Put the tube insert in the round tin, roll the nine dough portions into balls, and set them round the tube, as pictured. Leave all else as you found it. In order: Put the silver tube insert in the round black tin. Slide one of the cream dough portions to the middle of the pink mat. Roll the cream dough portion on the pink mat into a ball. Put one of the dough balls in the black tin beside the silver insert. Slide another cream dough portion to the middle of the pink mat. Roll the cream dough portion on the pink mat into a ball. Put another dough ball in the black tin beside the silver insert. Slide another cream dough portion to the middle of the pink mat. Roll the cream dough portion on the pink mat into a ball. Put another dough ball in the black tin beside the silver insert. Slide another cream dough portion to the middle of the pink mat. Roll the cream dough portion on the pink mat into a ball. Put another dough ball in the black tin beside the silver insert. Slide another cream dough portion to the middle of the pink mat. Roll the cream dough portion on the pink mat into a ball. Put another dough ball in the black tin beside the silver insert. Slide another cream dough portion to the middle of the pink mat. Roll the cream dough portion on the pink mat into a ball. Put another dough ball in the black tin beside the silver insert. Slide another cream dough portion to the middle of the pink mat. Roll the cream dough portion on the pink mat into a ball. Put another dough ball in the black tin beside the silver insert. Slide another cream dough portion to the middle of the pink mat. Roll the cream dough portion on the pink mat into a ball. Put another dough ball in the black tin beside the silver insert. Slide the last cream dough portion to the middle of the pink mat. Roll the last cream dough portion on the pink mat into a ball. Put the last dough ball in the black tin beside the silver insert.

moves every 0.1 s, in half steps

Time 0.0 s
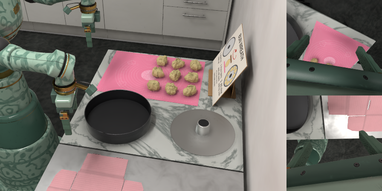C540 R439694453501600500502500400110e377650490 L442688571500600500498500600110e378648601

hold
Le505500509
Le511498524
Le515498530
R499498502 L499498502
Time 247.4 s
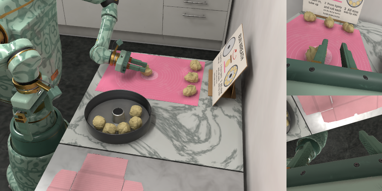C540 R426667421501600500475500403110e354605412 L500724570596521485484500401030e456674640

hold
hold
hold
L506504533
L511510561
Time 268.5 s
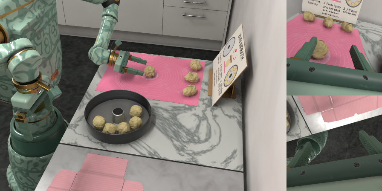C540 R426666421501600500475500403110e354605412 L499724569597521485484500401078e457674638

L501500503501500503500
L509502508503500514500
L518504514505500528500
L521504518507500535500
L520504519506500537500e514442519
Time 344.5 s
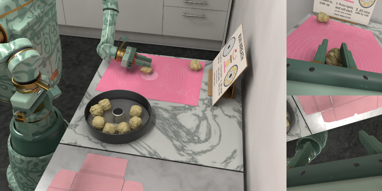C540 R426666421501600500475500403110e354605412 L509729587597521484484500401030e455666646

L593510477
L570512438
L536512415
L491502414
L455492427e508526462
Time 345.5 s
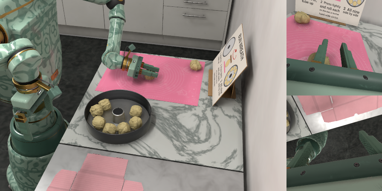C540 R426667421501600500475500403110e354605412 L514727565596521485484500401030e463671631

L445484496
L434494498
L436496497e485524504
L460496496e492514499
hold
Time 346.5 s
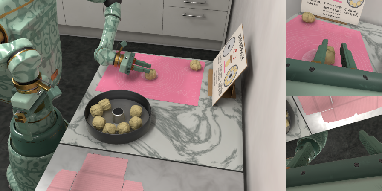C540 R426666421501600500475500403110e354605412 L507725571597521485484500401030e460672636

L514526519
L507516520
L517500538e500478520
L548498546e506466518
L577504544e510468507
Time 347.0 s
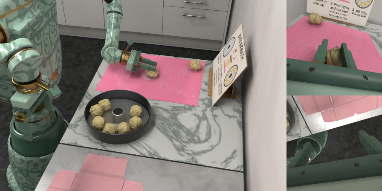C540 R426666421501600500475500403110e354605412 L515728579597521484484500401030e460668640

L591510515e521480481
L589512479e530496454
L571512441e533510434
L544510419e528520425
L499502410e517524435
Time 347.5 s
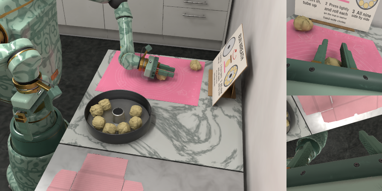C540 R426667421501600500475500403110e354605412 L533731568597521484484500401030e467667627

L457492417e505526457
L422490443e494526484
L404490474e483528508
L405490514e474522535
L415490546e470510555
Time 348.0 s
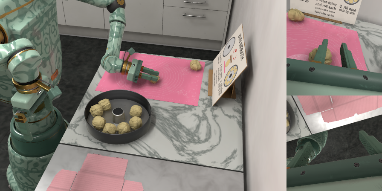C540 R426667421501600500475500403110e354605412 L514729559596522485484500401030e464673625

L444494576e471492568
L481500590e475474568
L527502583e487462551
L565504567e501462529
L588508533e516474498
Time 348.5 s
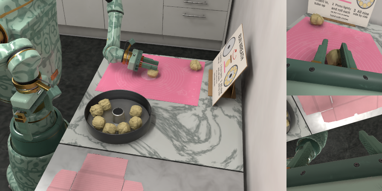C540 R426666421501600500475500403110e354605412 L514728580597521484484500401030e460666640

L595508497e527488468
L585508460e531502444
L561508433e530514430
L522504414e523520431
L480498409e514524441
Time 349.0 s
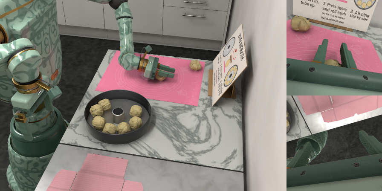C540 R426667421501600500475500403110e354605412 L532730565597521484484500401030e467667626

L440492427
L414492457
L405490494
L406490527
L426496562e472502560
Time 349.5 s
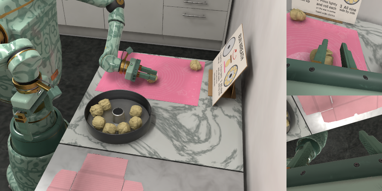C540 R426667421501600500475500403110e354605412 L510728562596522484484500401030e463674627

L457502586e474484565
L503502588e483466560
L544498580e492458544
L578500551e506464516
L592508518e520478484
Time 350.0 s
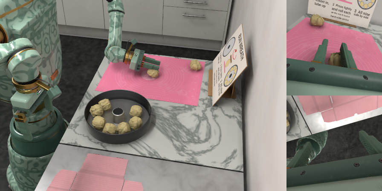C540 R426666421501600500475500403110e354605412 L519728580597521484484500401030e461666639

L586510482e529494458
L568508457
L540506452
L517500461
L503484477
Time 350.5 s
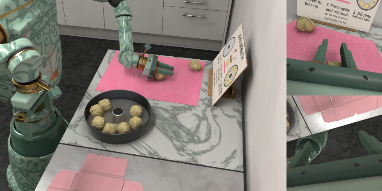C540 R426667421501600500475500403110e354605412 L532730571596521484484500401030e467666629

L493468491
L462470488
L429482474e492510508
L413490469e491524501
L416492468e488530497
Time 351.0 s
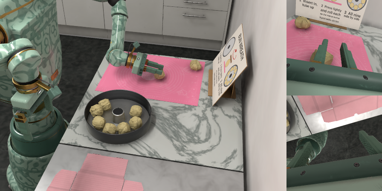C540 R426667421501600500475500403110e354605412 L517724565596522484484500401030e465667631

L447494482
L483498495
hold
hold
L498500499501500498540
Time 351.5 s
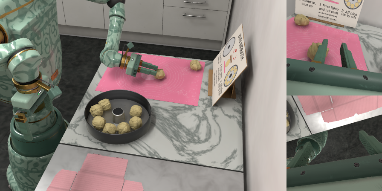C540 R426667421501600500475500403110e354605412 L513724564597521484484500401030e464670630

L498498499501500498540
L500498500500500500540
L500500500500500500518
hold
hold
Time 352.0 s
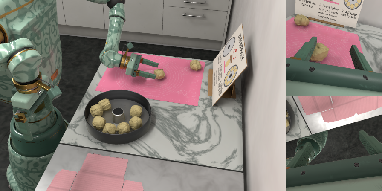C540 R426667421501600500475500403110e354605412 L513724563597521485484500401078e464670630

L501498503501500503500
L507502509502500516500
L512504518504500530500
L512504523505500535500
L510504522506500537500
